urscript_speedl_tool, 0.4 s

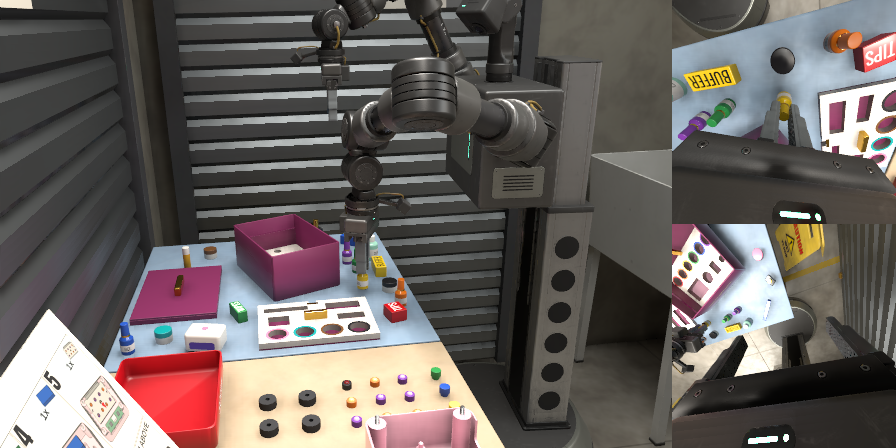R -15 224 1478, 0 100 0, -4 0 100, 110. L 45 496 1137, 0 100 0, -29 0 -96, 13. Base. Camera 553, -1 33 94, 100 2 0

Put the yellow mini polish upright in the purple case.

speedl(in_tool([0.000, 0.000, 0.000, 0.00, 0.00, 0.00]), a=5) # right
rq_move(0) # right
speedl(in_tool([-0.021, 0.001, -0.174, 0.00, 0.00, 0.00]), a=5) # left
rq_move(236) # left
set_base([0.000, 0.000, 0.000])
